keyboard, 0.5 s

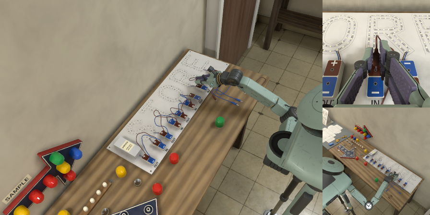R 116 1232 1170, -71 52 46, 55 0 84, 11. Base. Camera 2102, -7 78 62, 100 8 0

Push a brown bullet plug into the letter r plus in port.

> d2 f2 s1 x2
